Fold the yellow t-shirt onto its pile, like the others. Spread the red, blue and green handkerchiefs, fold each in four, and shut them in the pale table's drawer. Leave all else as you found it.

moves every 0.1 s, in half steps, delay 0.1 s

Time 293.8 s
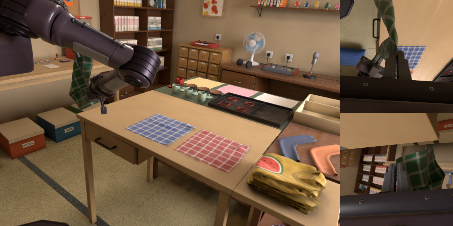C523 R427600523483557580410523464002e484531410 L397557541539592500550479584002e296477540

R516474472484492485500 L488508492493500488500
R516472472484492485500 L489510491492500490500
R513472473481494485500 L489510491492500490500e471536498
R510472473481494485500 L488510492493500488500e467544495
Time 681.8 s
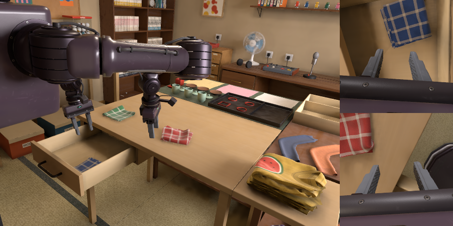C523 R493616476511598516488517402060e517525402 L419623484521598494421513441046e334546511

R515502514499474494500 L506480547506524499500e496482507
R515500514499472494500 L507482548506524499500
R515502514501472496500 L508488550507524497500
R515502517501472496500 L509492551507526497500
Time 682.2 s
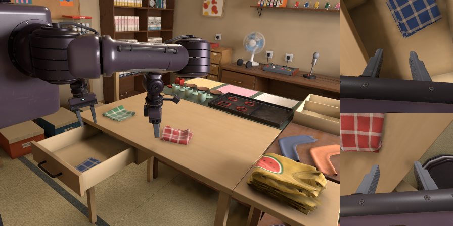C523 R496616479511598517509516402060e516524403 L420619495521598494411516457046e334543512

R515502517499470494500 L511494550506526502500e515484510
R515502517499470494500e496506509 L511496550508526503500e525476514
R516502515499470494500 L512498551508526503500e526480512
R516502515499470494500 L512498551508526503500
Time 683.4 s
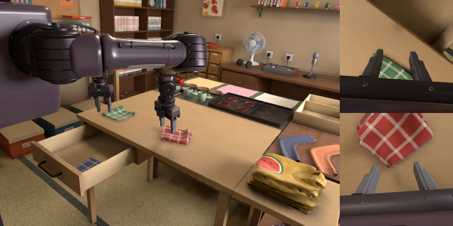C523 R507619492509597522572509431060e514523409 L429619530511599500402511518046e351533517

R515500514499474494500 L514502545508524503500
R513502513501474496500 L513502542508522503500
R511502512499476497500 L514500540508520503500
R512500510498476496500 L515502539507520504500
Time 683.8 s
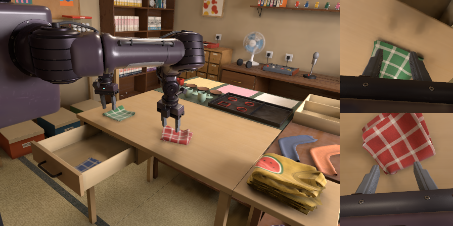C523 R510620495508597523585506447060e512522412 L432619541509600503407508536046e358532517

R512502510499478494500 L515504536507520504500
R510502511501478496500 L513502535506520502500
R510500511499480497500 L513502532506518502500
R511500509499482497500 L512502529506516502500
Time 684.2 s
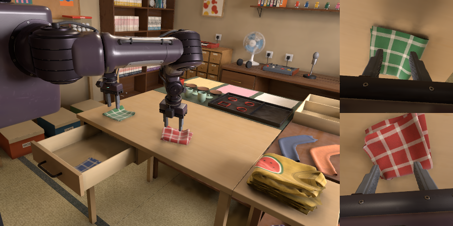C523 R513620498507597523593502463060e511521414 L435620550507600506413504550046e366531517

R507500507499482497500 L513504528506514502500
R507500507499484497500 L511504524505514503500
L507500512
R501498498501498498500 L502498501
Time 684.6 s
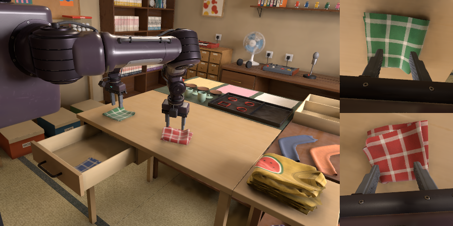C523 R515621501506597523597500475060e510521416 L438622555506599509419500559046e372531516

L497498498501500498500
hold
hold
R498508496497496501500 L502502497
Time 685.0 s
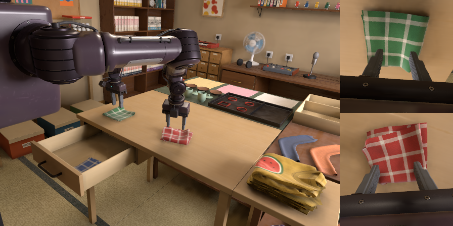C523 R515621500506597524597500475060e510521416 L438622556507599509420500559046e371531516

R500518493493494503500 L503506495499500502500
R501522491492494502500 L504510493
R501520491492494502500 L506510494
R498520492493494503500 L505512496
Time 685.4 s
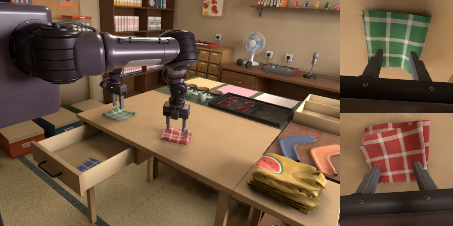C523 R515625499504598519598500479060e508523419 L440624555506599508420500559046e373532515

R498518492494496501500 L503512495499500502500
R499516494496496499500 L503512495
R501514496497498501500 L502512497
R499512497 L501516496498500499500
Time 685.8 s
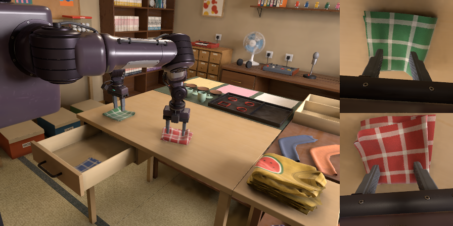C523 R516629499503599515598500482060e506526421 L441627555505600508420499559046e376533514

R497510498 L499516494497500501500
R498510496498500499500 L498514496
R499510497 L497512498
R500506500499504502500 L497512498500500500500
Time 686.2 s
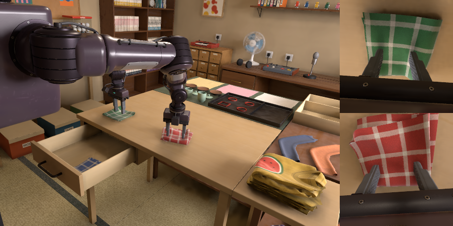C523 R515632498502599514598500482060e505527423 L441630555505600506420500559046e378535513

R502500501500506500500 L499512497499500502500
R503498502500506500500 L499510497
R503498502500508500500 L498508496
R503498502500508500500
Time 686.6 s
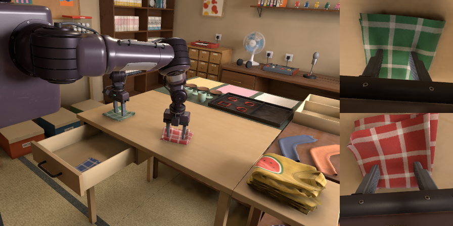C523 R516633499503599513598501478060e504528424 L441633555504600506420500559046e380537512

R501498503500508500500
R503498502500508500500
R503498502500506500500
R502498501500506500500
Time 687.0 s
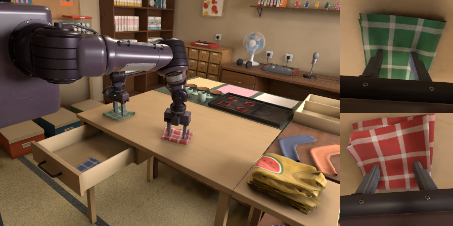C523 R517632500503599513596501472060e503529425 L441633555504600506420500559046e380537512

R502498501500508500500
hold
hold
hold
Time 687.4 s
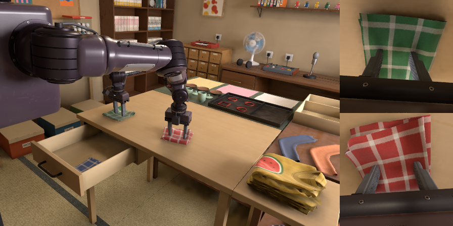C523 R518632501504599513595501468060e502529426 L441633555504600506420500559046e380537512

hold
R499502497501500498500
R499504497
R499504497
R497504498498500499500
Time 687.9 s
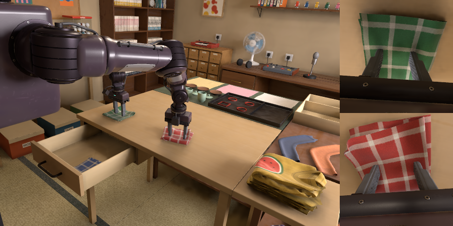C523 R518633501504599513595500468060e502530425 L441633555504600506420500559046e380537512

R489504498498502499500 L494502494500494500500
R481502500 L493502493500486500500
R476502501500504500500 L491502492499482502500
R473504501 L489502491499480502500
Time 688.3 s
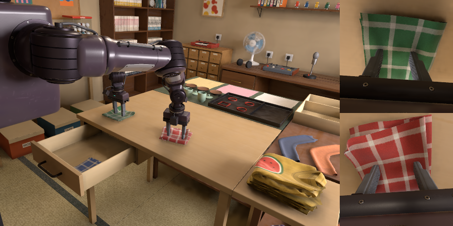C523 R515633502505599513594500466059e502530426 L440633554504600506415500552046e380537512

R470504502500504500500 L490502489500478500500
R467502503498506499500 L489502488500476500500
R466502501498506499500 L488502490499476502500
R466504501500506500500 L488502490499476502500
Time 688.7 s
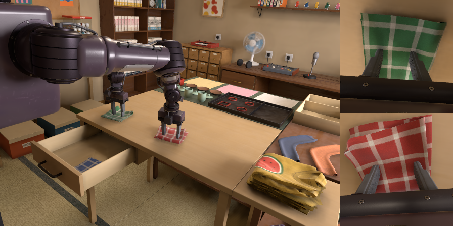C523 R509633503505599512593500463059e501530427 L439633553503600506407501537046e377538513

R466504501500506500500 L486502489499474502500
R462504504498504499500 L486502489499472502500
R460504503498506499500 L486502489499470502500
R458504502500506500500 L485502486499470502500
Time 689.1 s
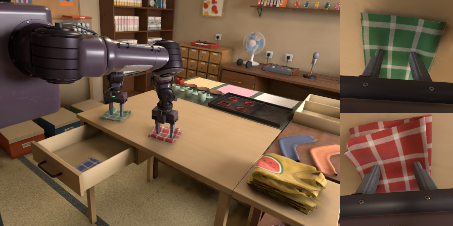C523 R501633504506599512591500458059e499531429 L437633551501600506401501516046e375539513

R458504502500506500500 L485502486500470500500
R458504502498506499500 L484502487501470503500
R457504500498506499500 L485502486499468502500
R458504502497506501500 L485502486499468502500
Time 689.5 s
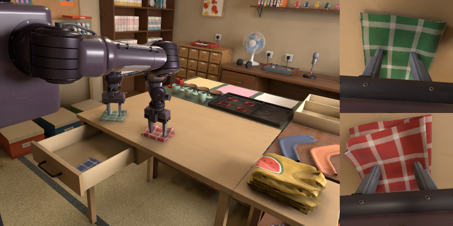C523 R493633505506599512589500454059e497531430 L435633548500600506400501493046e371541514

R458504502499506502500 L483502486499468502500
R458504502500506500500 L484502485499468502500
R458504499498506499500e478504519 L484502485499468502500
R457504500498506499500e478502519 L484502485500470500500e494502501
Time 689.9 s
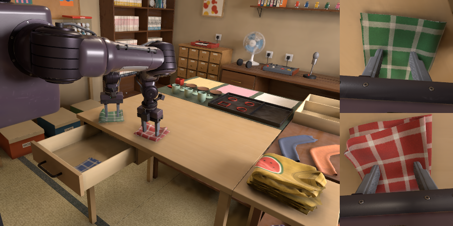C523 R485633506506599511586500450059e494532433 L432633546499600505405500470046e368542514

R460504500500506500500 L483502486500470500500
R460504500500504500500 L484500487499470502500
R461504498498504499500 L485500486499470502500
R462504499498504499500 L485502486499472502500e497496501
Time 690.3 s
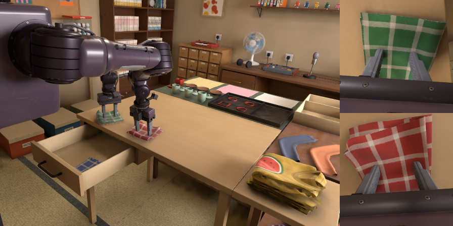C523 R476633507507599511584500446059e492532435 L429633543498600504414501449046e365543514

R462504499500504500500 L485502486499474502500e499492502
R466504497500504500500 L485502486499474502500
R466504497498504499500 L487500487500476500500
R468504498498504499500 L486500489500476500500e494498501
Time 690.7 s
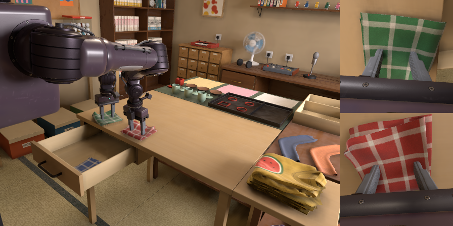C523 R469633507507599510583500444059e489533437 L427633541498600504425501433046e362542515

R471504498500504500500 L486502489497478501500e499492502
R472504496500504500500 L489500488497480501500e502496501
R473504497 L490500489499482502500
R478504497498502499500 L490502489500484500500
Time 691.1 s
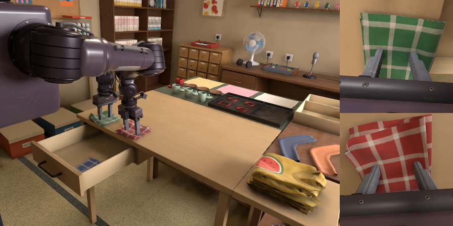C523 R463633507507599511581500441059e486534439 L425633539498600502437500422046e360541515

R486504496 L493500493500490500500
R493504496
R498504496500500500500
hold
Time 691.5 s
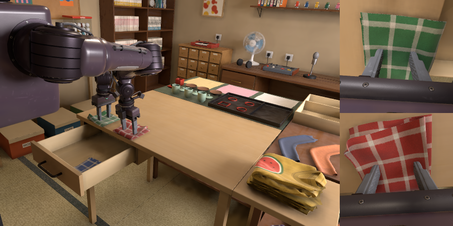C523 R462633507507599510580500441059e485534439 L424633539498600502440500420046e359541515

hold
R494504494 L496502495
R488504492 L495502492
R482504491497500501500 L493500488499500502500
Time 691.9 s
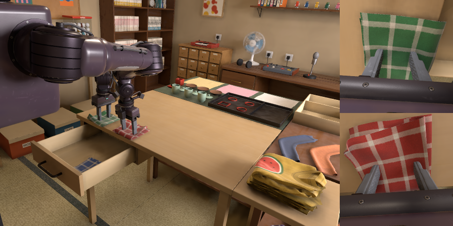C523 R461633507507599511580500440059e485534439 L424633538498600502440501420046e359541515

R479504489 L493500486
R479504489497500501500 L493502486
R479504489497500501500 L493502486e503494502
R477504487497500501500 L493500486e507488504
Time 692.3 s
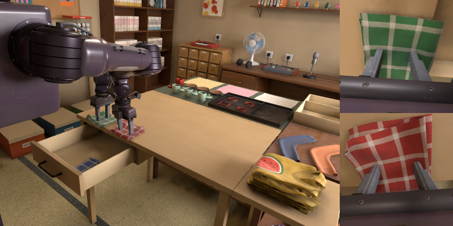C523 R457633506507599509580500440059e484535440 L422633536498600502441500420046e357540516

R477504487 L493500486e503492502
R479504489497498501500 L493502486499500502500e504498501
R479504489 L493502486
R482504488497500501500 L494500487
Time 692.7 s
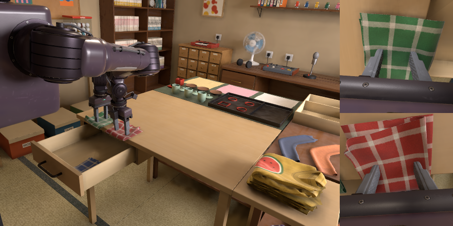C523 R452633504506599508580500441059e483535440 L421633534497600502441500420046e356539516

R485504490 L495502490
R493504493497500501500
R496504495
L499502494
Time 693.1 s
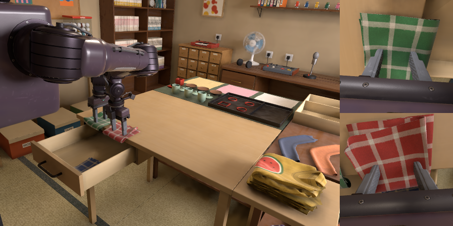C523 R450633504505600507580500440059e482535441 L421633533497600502441500419046e355539516

hold
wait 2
R501498496 L497502493
R501492496 L495502492
R501488496 L495500492
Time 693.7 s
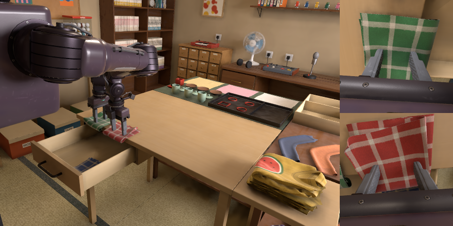C523 R450633504505600507580500440060e482535441 L421633532497600502441500420046e355539516

R499484497 L495500492
R499482497 L497502491
R499482497 L497502491
R502484497 L497502491
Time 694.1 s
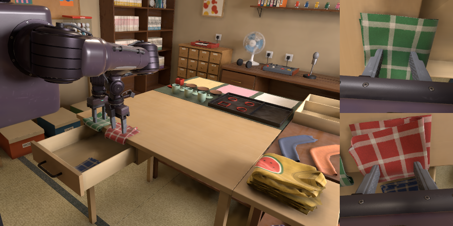C523 R450630503505600507580500440060e483533441 L420633531497600502441500419046e354539516

R502486497 L497502491
hold
hold
hold
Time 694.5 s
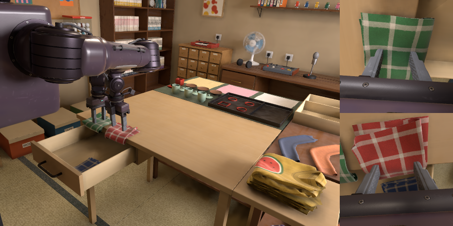C523 R450628503505600507580500440060e483532441 L420633531497600502441500419046e354539516

hold
hold
hold
R502498497
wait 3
R505492496 L498484496e505486503
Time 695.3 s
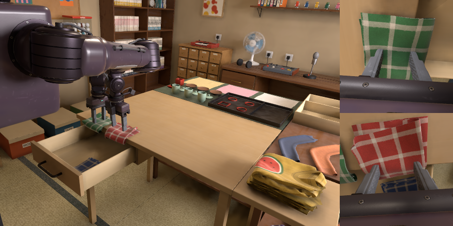C523 R450628503505600507580500440060e484532440 L420633531497600502441500419046e354539516

R509482494 L498468496500502500500e503470507
R512478493500502500500 L499466497501502498500e497470505
R512476493500504500500 L501472496504500498500e493478503
R512476493500504500500 L499478494507500493500e480482501
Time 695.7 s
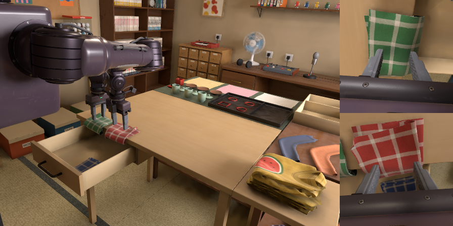C523 R452624503505600506580499440060e486530439 L419628530498600503440501420046e352533517

R514476493502504501500 L494482491508500488500e467484500
R517476492502504501500e513484494 L488484485509500487500
R518478490501504498500e510480495 L487486480510502488503
R517482489500504500500e509486494 L484486477510502488500
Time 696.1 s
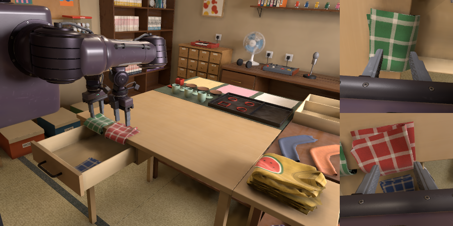C523 R456619502505600507578500437060e489526437 L417624528506599509440511420046e342531516

R521484490500506500500e512488493 L482488476511500486507
R522488488500506500500e511486490 L481492474513500484500
R523490486500506500500e513490492 L481494474510502485503
R525488488500506500500e513488492 L485492479513502484500
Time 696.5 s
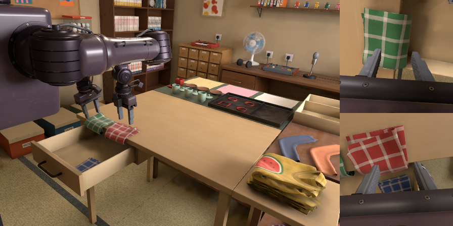C523 R460616500506600507575500434060e493523435 L414622523517597518442525422056e330530513

R526492486500506500500e514484490 L485500479513502484503
R528490487500506500500e511474490 L486502481513502484500
R528490487500506500500e507474493 L486504481514502485503
R529490485500506500500e513482487 L485506479515502484500
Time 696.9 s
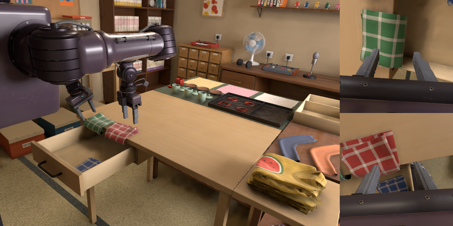C523 R466614497506600506572500430060e496518432 L410622519529592527444539426062e319531508

R528490482500506500500e514488485 L485506479515502484500
R531490482500506500500e514492485 L487508480514502485500
R530492484500506500500e514496485 L490510482515504484500
R533492483500506500500e515498484 L492512487515504484500
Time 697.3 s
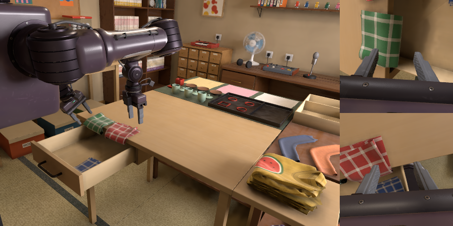C523 R472612494507600506569500427060e500516428 L407624515539584536449553432062e309531501

R533492483500506500500 L492512490514502483500
R533492483500506500500 L497510493514502483500
R533494483500506500500 L502510497514502485500
R531496482500506500500 L503512499516500487500
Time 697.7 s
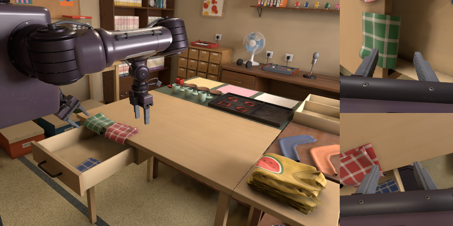C523 R479611491507600506565500424060e504515424 L406627514550575544454565440062e306534498

R532496480500506500500 L503512502518500488500
R532496480500506500500 L503512502518500488500
R533496483500506500500 L503512502516500487500
R531496482500506500500 L503514502515500488500
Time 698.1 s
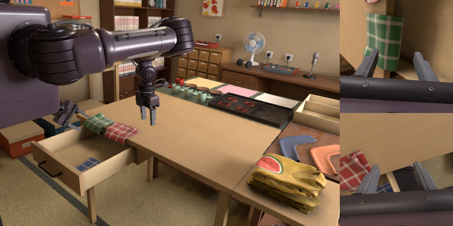C523 R487610488507600505561500421060e507515419 L406631514556564552461576448062e310540500

R530496484500504500500 L505514503514500490500
R530498484500504500500 L505514503514500490500
R528498482500504500500 L506512506514500490500
R525498483500504500500 L506512506513500492500
